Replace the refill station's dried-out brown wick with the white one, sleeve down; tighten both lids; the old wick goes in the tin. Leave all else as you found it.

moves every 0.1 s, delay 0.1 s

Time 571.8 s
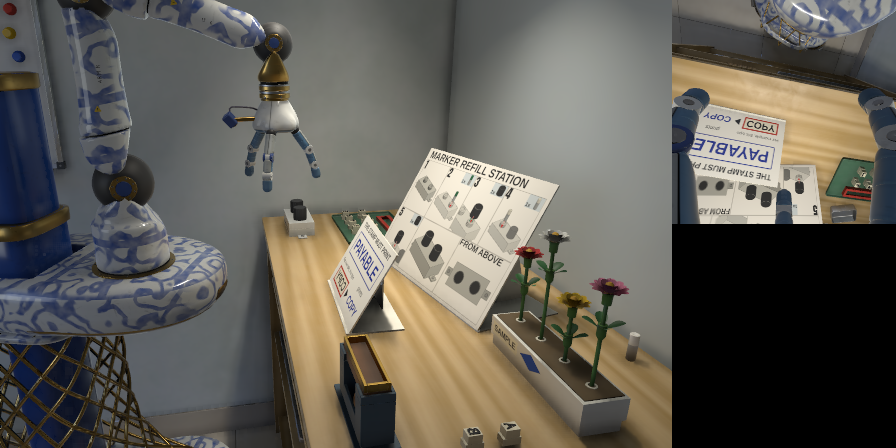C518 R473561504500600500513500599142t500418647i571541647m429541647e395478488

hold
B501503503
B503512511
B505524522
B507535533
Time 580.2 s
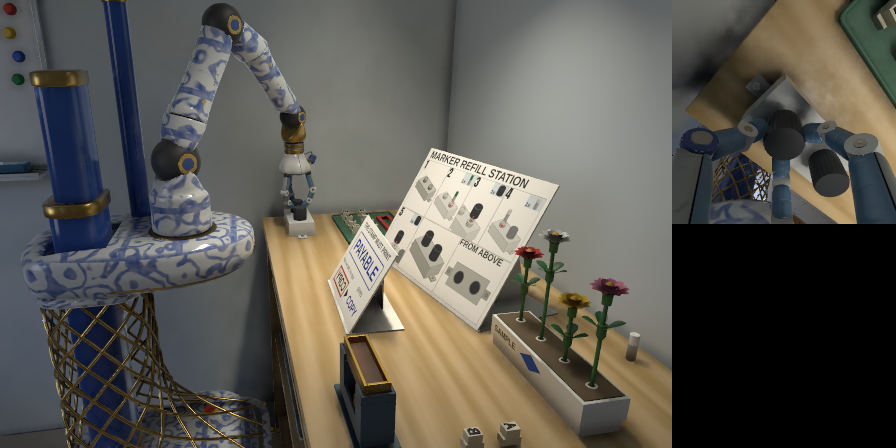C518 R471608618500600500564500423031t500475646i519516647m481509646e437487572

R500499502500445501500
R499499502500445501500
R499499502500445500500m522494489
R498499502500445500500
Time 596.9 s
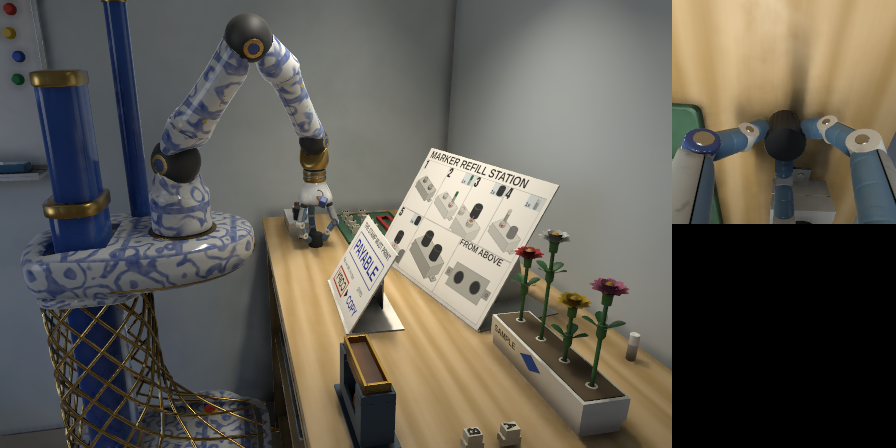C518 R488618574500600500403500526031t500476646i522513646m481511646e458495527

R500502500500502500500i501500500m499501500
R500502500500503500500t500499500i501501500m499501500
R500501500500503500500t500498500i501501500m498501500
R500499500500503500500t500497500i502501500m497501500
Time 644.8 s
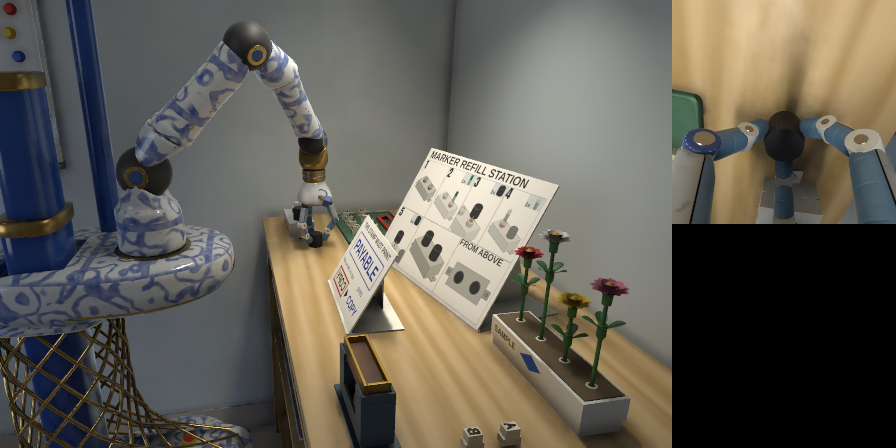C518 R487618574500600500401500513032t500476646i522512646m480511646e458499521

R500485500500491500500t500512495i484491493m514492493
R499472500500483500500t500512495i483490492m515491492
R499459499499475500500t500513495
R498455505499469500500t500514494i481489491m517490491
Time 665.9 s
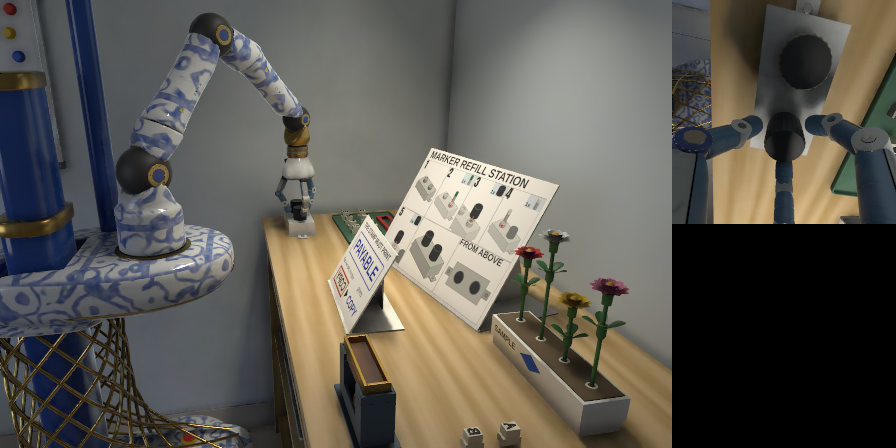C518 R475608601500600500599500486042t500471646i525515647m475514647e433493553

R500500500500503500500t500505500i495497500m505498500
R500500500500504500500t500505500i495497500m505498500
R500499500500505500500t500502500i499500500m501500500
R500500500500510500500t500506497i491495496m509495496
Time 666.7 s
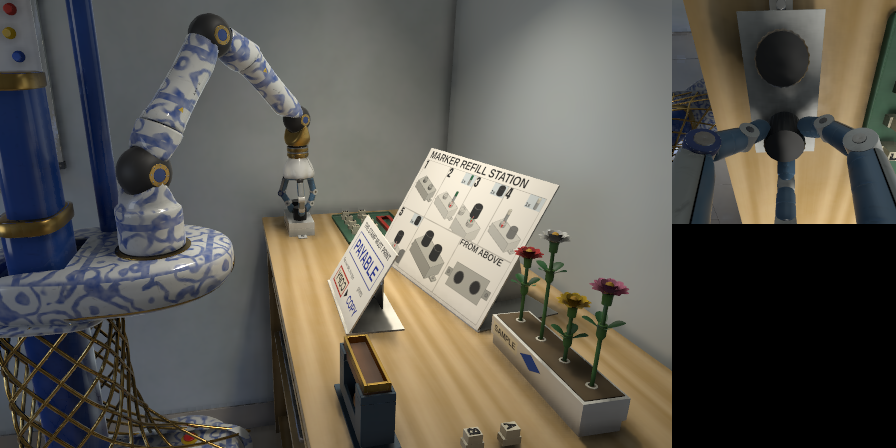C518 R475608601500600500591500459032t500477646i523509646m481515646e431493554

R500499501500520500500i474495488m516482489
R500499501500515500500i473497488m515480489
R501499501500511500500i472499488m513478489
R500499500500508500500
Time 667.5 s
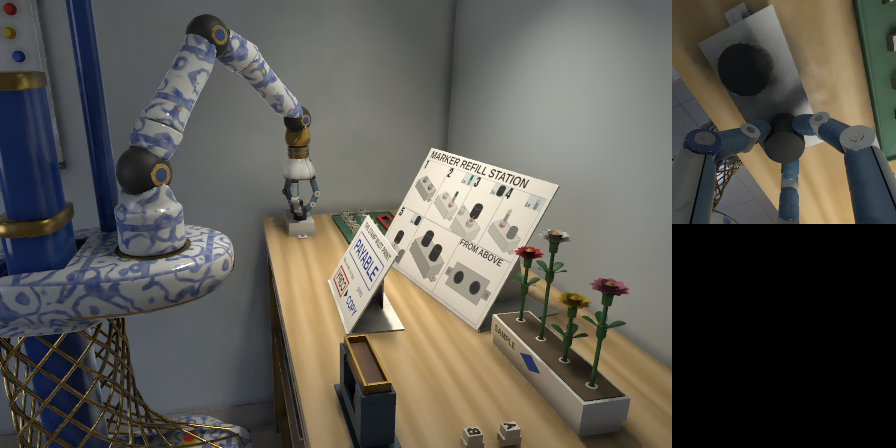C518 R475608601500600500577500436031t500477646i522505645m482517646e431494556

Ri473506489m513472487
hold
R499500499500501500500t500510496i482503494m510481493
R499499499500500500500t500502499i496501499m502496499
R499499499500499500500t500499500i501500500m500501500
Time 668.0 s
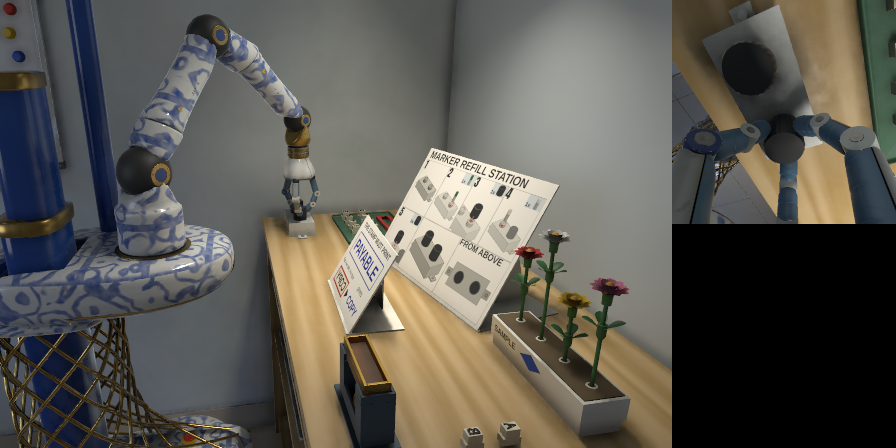C518 R475608601500600500578500437032t500477646i522506646m481517646e431494556

R500500499500499500500t500498500i501501500m499501500
R500500499500499500500t500498500i500501500m498500500
R500500500500498500500t500498500i501502500m497500500
R500498500500498500500t500493500i505507500m493501500
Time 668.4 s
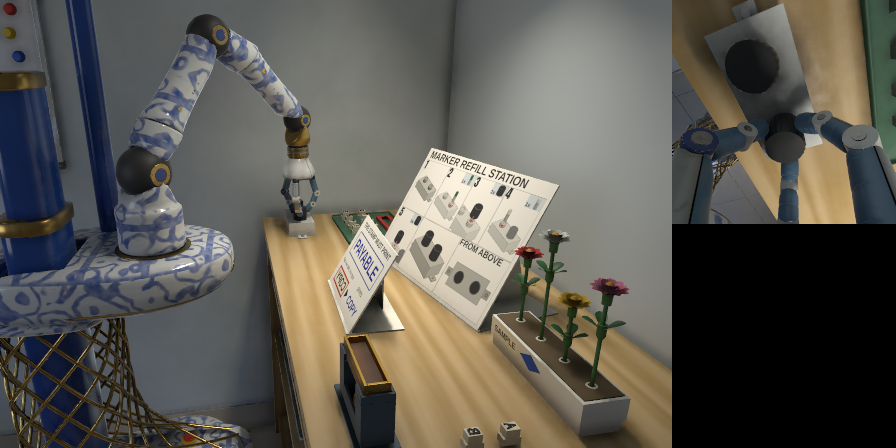C518 R475608601500600500580500440037t500474646i525506646m479519646e431494555

R500493499t500487501i512512500m488503500
R500484499t500485500i513513500m486504500
R499472500t500489500i509509500m489503500
R495461500t500494500m494501500
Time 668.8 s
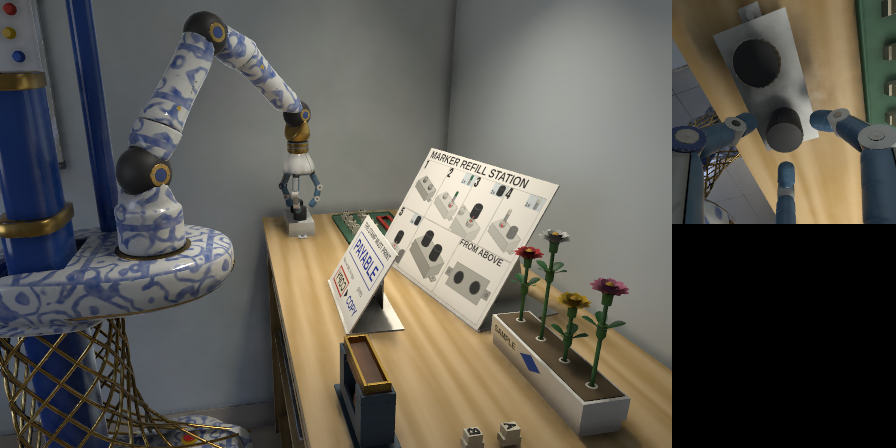C518 R475603601500600500580500440062t500461646i535518646m467521647e430492554

R487455498i501502500
R483455497
R485466497
R490478498
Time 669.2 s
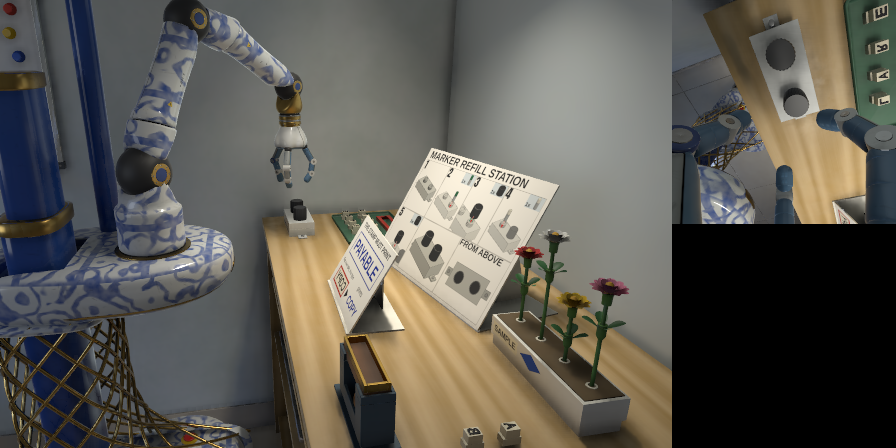C518 R469583600500600500580500440069t500457646i537521646m463522646e421485544

R495490499
hold
hold
hold
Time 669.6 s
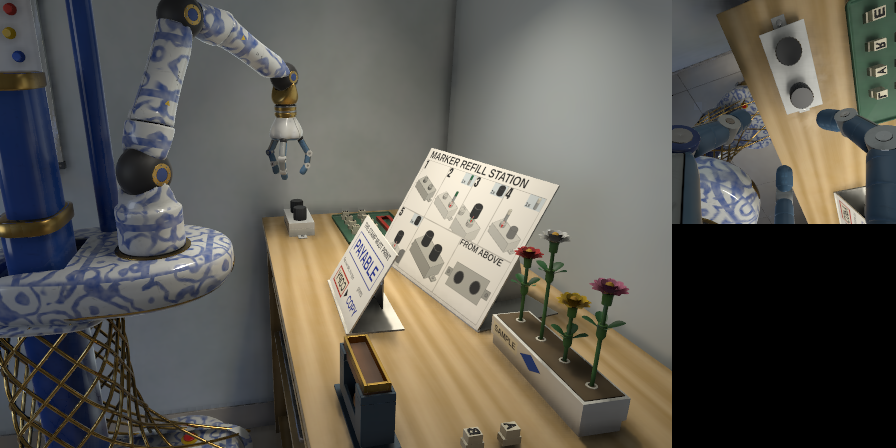C518 R468580600500600500580500440069t500457646i537521646m463522646e420484542

R500500500
hold
hold
hold
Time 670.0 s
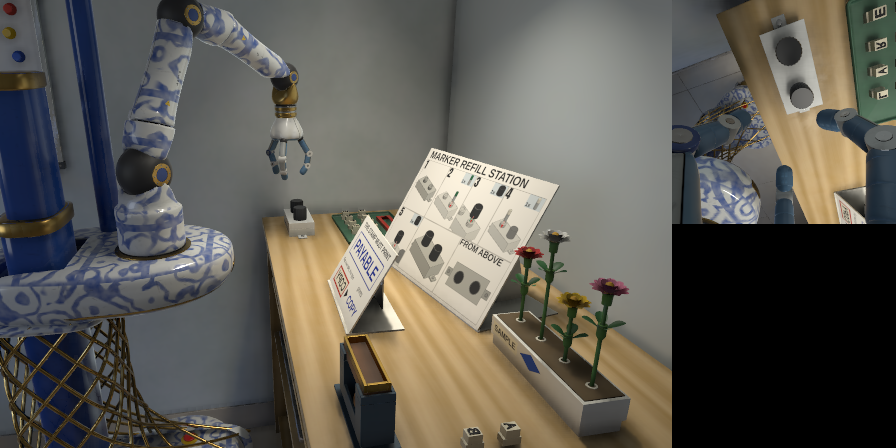C518 R468580600500600500580500440069t500457646i537521646m463522646e420484543

hold
hold
hold
hold
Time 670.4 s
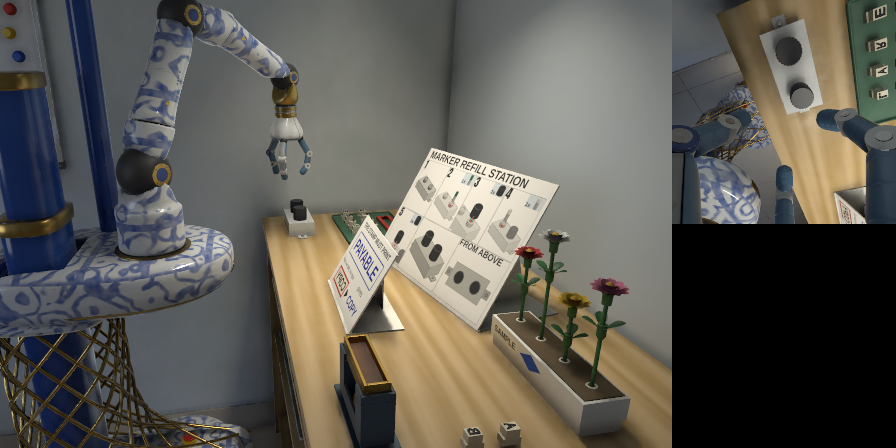C518 R468580600500600500580500440069t500457646i537521646m463522646e420484543

done
